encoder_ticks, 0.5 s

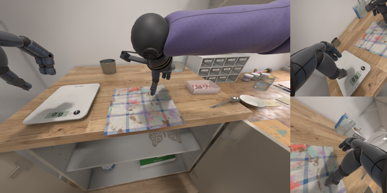R joints 77 18 -90 94 30 -104 115, 551 -117 61, 14 -7 -99, 74 -66 15, 83, tips 17 -15 102, 26 97 104, 7 97 104. L joints 65 58 -65 130 39 -69 55, 480 202 144, 18 -5 -98, -94 29 -19, 40, tips 17 -12 106, 26 -68 107, 7 -68 107. Torso joints 365. Head -9 36. Camera 239 -12 235, 80 -12 -58, -15 -99 0
2921,2257,1027,3114,2390,859,3351,83,17,-15,102,26,97,104,7,97,104,2782,2710,1310,3526,2492,1264,2669,40,17,-12,106,26,-68,107,7,-68,107,365,1949,2452

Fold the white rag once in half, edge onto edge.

2951,2393,942,3373,2289,915,3292,69,17,3,107,26,83,108,7,87,107,2722,2673,1289,3577,2340,1242,2753,40,16,-13,106,26,-68,107,7,-68,107,365,1950,2451
